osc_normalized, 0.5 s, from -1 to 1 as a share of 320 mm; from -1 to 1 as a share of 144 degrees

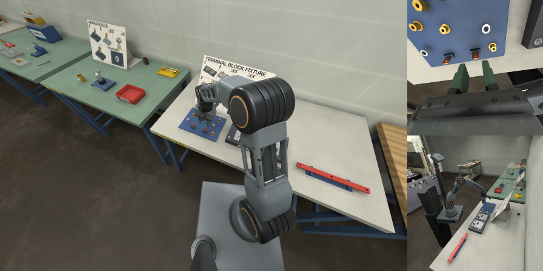R 480 215 106, 0 0 -100, -33 -94 0, 30. Base. Camera 11 174 671, 55 6 -83, 10 -99 0

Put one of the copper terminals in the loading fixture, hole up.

[0.003, 0.001, -0.040, 0.000, 0.000, 0.000, 0.37, 0.000, 0.000, 0.000]
